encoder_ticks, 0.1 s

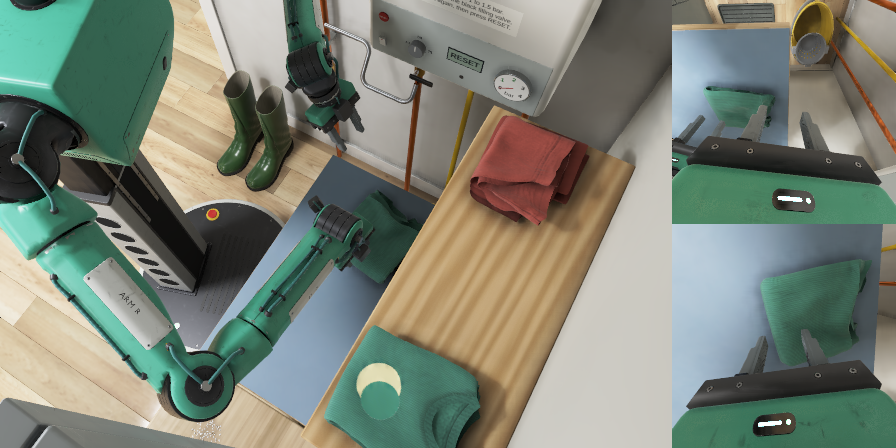R joints 56 35 -88 101 57 -67 98, 525 -96 969, 10 17 -98, 48 86 20, 50. L joints 35 44 -66 126 31 -81 41, 467 143 1046, 39 -15 -91, 49 87 7, 50. Torso joints 888. Base. Camera 645 -533 2142, -14 38 -91, 98 21 -6
2688,2445,1044,3194,2698,1288,3166,50,2445,2554,1298,3484,2396,1132,2513,50,888,0,0,2048

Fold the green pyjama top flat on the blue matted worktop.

2683,2447,1043,3193,2692,1297,3166,50,2445,2555,1298,3485,2396,1132,2513,50,888,0,0,2048
